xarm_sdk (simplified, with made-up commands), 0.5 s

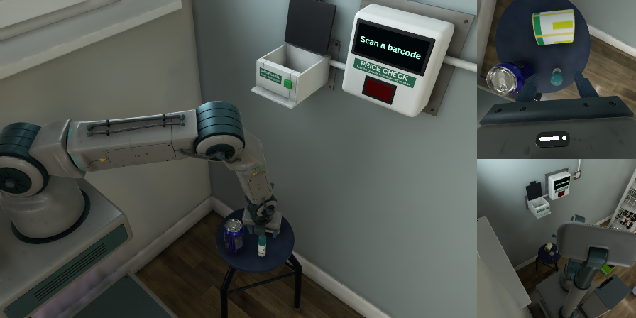R 537 -224 568, 23 13 -97, 48 -87 0, 66. Camera -63 -688 1563, 54 51 -67, 67 -74 -2
arm.set_servo_cartesian([537.2, -223.6, 567.9, 179.9, -15.2, 29.0])
arm.set_gripper_position(506)

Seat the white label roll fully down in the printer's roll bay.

arm.set_servo_cartesian([623.3, -176.8, 560.2, 180.0, -15.2, 28.0])
arm.set_gripper_position(846)
